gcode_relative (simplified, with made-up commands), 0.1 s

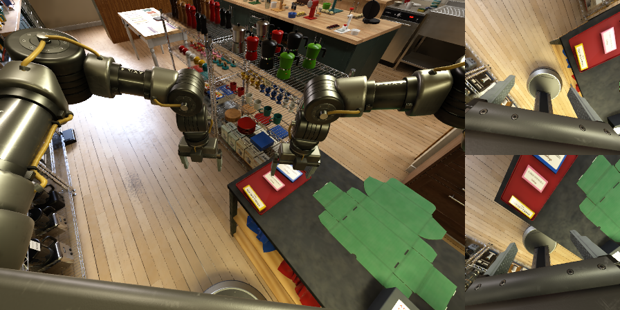R 501 -151 322, 0 0 -100, 0 -100 0, 106. L 502 148 321, 0 0 -100, 0 -100 0, 106. Base. Camera 129 8 838, 64 6 -77, 10 -100 0

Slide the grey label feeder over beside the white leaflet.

M100 (base) 0.0 0.0 -3.7
